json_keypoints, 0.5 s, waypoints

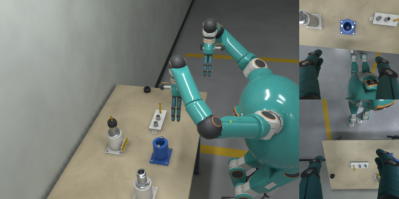R 337 -151 349, 0 0 -100, 0 100 0, 126, tips 0 -75 146, 12 74 147, -12 74 147. L 453 202 328, 0 0 -100, 0 -100 0, 126, tips 0 75 145, 12 -74 147, -12 -74 147. Base. Camera 298 1237 1163, 21 -77 -60, -97 -21 -7
{"right": {"points": [336.7, -151.1, 468.9, 337.0, -224.0, 348.7, 337.2, -77.9, 349.0], "thumb": [0.0, -74.9, 145.6], "index": [11.5, 73.6, 146.8], "middle": [-11.5, 73.6, 146.8]}, "left": {"points": [452.3, 201.7, 447.7, 452.6, 128.7, 327.7, 452.6, 274.8, 327.8], "thumb": [0.0, 75.1, 145.4], "index": [11.5, -74.1, 146.5], "middle": [-11.5, -74.1, 146.5]}, "base": [0.0, 0.0, 0.000]}

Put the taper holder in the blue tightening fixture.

{"right": {"points": [340.3, -150.2, 467.9, 340.3, -223.1, 347.8, 340.4, -77.0, 347.9]}, "left": {"points": [455.9, 202.6, 446.4, 456.0, 129.5, 326.5, 455.8, 275.6, 326.4]}, "base": [57.1, 6.0, 0.215]}
